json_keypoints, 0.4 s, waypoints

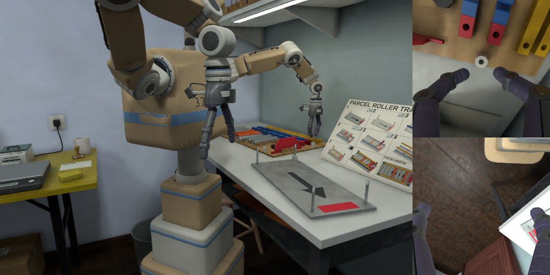R 270 -276 246, 0 0 -100, 0 100 0, 126, tips 0 -74 146, 0 74 147. L 350 633 78, 0 0 -100, 31 95 0, 30, tips 0 24 146, 0 -23 147. Base. Camera 567 -856 428, -48 84 -24, 87 49 -3
{"right": {"points": [269.6, -275.8, 365.6, 269.5, -348.6, 245.5, 269.6, -202.5, 245.7], "thumb": [0.0, -74.4, 146.1], "index": [0.0, 73.7, 146.7]}, "left": {"points": [350.1, 633.6, 198.3, 357.8, 657.4, 78.3, 342.2, 609.4, 78.4], "thumb": [0.0, 23.8, 145.9], "index": [0.0, -23.2, 146.5]}, "base": [0.0, 0.0, 0.000]}

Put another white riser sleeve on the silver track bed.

{"right": {"points": [269.7, -275.9, 365.6, 269.5, -348.6, 245.4, 269.7, -202.5, 245.8], "index": [0.0, 73.6, 146.8]}, "left": {"points": [350.0, 632.2, 157.6, 358.0, 657.3, 37.8, 342.5, 608.7, 37.4], "thumb": [0.0, 24.2, 145.9]}, "base": [0.0, -0.1, 0.000]}
